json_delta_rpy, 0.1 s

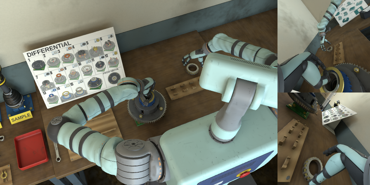R 530 -271 47, 1 2 -100, 50 87 2, 81, tips 13 -9 104, 18 84 106, 4 88 106. L 401 27 154, -1 -18 -98, -56 81 -15, 0, tips 15 -30 91, 16 -45 92, 5 -37 53. Base. Camera -173 298 1180, 49 -18 -85, -37 -93 -1

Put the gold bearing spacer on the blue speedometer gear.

{"left": {"position": {"x": -0.3, "y": 0.2, "z": -0.7}, "rotation": {"roll": 0.9, "pitch": 0.7, "yaw": 0.0}}}
